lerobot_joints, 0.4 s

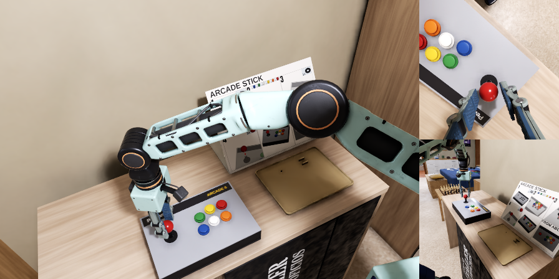R joints -44 64 38 57 -36 70 -173, 354 567 122, 0 -1 -100, -94 34 0, 43. Torso joints 343. Base. Camera -114 461 817, 74 -6 -67, -17 -98 -10
{"j1.pos": -43.6, "j2.pos": 63.6, "j3.pos": 37.6, "j4.pos": 57.2, "j5.pos": -36.0, "j6.pos": 69.6, "j7.pos": -172.9, "grip.pos": 31, "t1.pos": 343.2, "forward.pos": 0.0, "left.pos": 0.0, "turn_left.pos": 0.0}

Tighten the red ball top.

{"j1.pos": -43.2, "j2.pos": 63.4, "j3.pos": 37.8, "j4.pos": 57.9, "j5.pos": -35.7, "j6.pos": 69.1, "j7.pos": -173.0, "grip.pos": 18, "t1.pos": 343.2, "forward.pos": 0.0, "left.pos": 0.0, "turn_left.pos": 0.0}
